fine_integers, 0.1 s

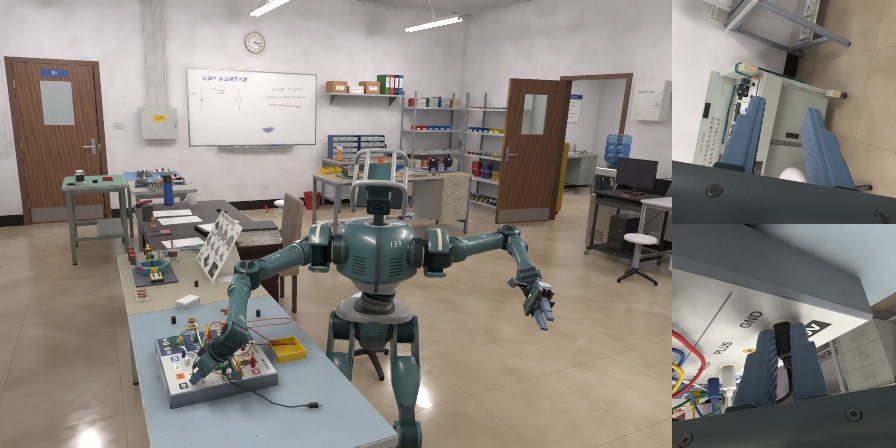R 544 -517 65, -17 -61 -77, 96 -27 0, 12. L 398 502 233, 94 0 -35, -35 -20 -92, 30. Base. Camera 1821 -38 846, -97 -6 -23, -7 100 2
54399,-51694,6513,20898,15924,-7480,1174,39845,50249,23329,-16407,13411,-11345,2976,0,0,0

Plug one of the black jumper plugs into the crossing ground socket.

54397,-51696,6511,20881,15917,-7490,2174,39857,50276,23297,-16406,13410,-11348,2975,-8,1,-3
